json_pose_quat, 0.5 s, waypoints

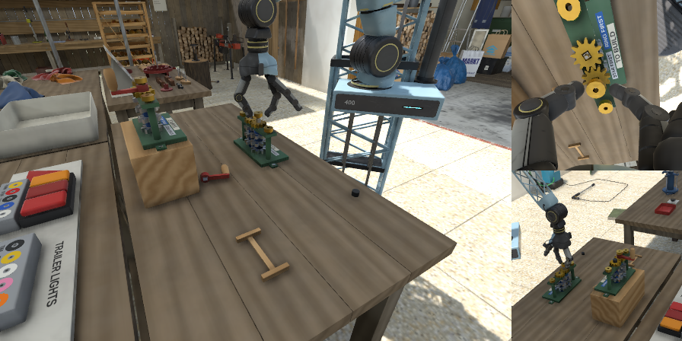R 405 -327 162, 0 0 -100, -48 88 0, 37, tips 0 -31 176, 30 125 156, 0 29 178, -30 124 157. Base. Camera 1179 -36 436, -79 -31 -52, -36 93 -2
{"arm": {"position": [0.405, -0.327, 0.162], "rotation": [0.000, -0.247, 0.969, 0.000], "gripper": 0.037, "thumb": [0.000, -0.031, 0.176], "index": [0.030, 0.125, 0.156], "middle": [0.000, 0.029, 0.178], "ring": [-0.030, 0.124, 0.157]}, "base": [0.000, 0.000, 0.000]}

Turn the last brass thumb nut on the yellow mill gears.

{"arm": {"rotation": [0.000, -0.225, 0.974, 0.000], "gripper": 0.021, "thumb": [0.000, -0.025, 0.176], "index": [0.030, 0.126, 0.156], "middle": [0.000, 0.019, 0.178]}}
